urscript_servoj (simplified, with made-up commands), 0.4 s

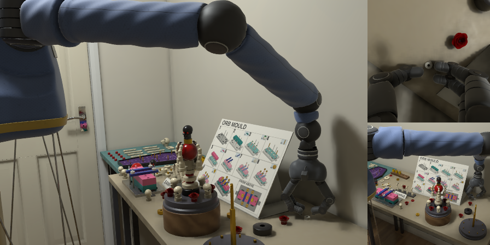R joints 84 46 -115 73 -61 5 -12, 837 -496 19, -1 1 -100, -65 76 1, 20, tips 0 -22 159, 15 21 160, -15 20 160. Torso joints 838. Base. Camera 53 -1442 505, 37 92 -15, 92 -38 -5
servoj([1.4743, 0.8082, -2.0130, 1.2744, -1.0605, 0.0796, -0.2014])
rq_move(221)
set_thumb([0.000, -0.022, 0.159])
set_index([0.015, 0.021, 0.160])
set_middle([-0.015, 0.020, 0.160])
set_torso([0.838])
set_base([0.000, 0.000, 0.0000])

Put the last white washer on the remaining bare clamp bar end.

servoj([1.4551, 0.8027, -2.0118, 1.2615, -1.0432, 0.0736, -0.2051])
rq_move(220)
set_thumb([0.000, -0.023, 0.159])
set_middle([-0.015, 0.021, 0.160])
set_base([0.000, 0.000, -0.0001])
